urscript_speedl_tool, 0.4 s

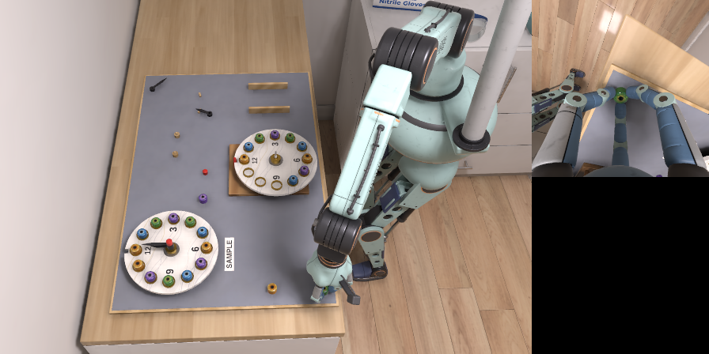R 139 1097 495, 0 100 -1, -100 0 3, 19, tips 0 -17 147, 16 9 147, -16 9 147. Base. Camera 1126, 0 81 59, 100 0 0

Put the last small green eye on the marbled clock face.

speedl(in_tool([-0.005, 0.003, -0.049, 0.00, 0.00, 0.00]), a=5)
rq_move(251)
set_thumb([0.000, 0.012, -0.009])
set_index([-0.019, -0.011, -0.011])
set_middle([0.019, -0.013, -0.012])
set_base([0.000, 0.000, 0.000])
